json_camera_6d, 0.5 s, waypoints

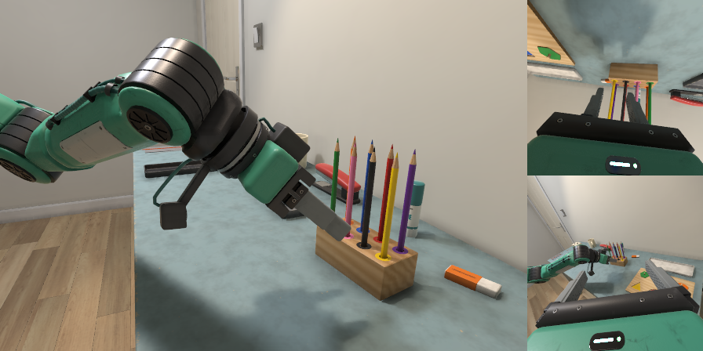R -46 -50 -22, 44 -5 89, 88 21 -42, 110. L 70 47 367, 72 58 39, -26 -29 92, 43. Camera 1050, 0 -95 -30
{"right": {"position": [-0.046, -0.050, -0.022], "rotation": [0.166, -0.976, -0.142, 0.880, 0.212, -0.425], "gripper": 0.110}, "left": {"position": [0.070, 0.047, 0.367], "rotation": [-0.643, 0.763, 0.059, -0.262, -0.292, 0.920], "gripper": 0.043}}

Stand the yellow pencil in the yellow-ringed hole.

{"right": {"position": [-0.046, -0.050, -0.023], "rotation": [0.166, -0.976, -0.142, 0.880, 0.212, -0.426], "gripper": 0.110}, "left": {"position": [0.019, 0.016, 0.342], "rotation": [-0.642, 0.764, 0.061, -0.260, -0.292, 0.920], "gripper": 0.060}}
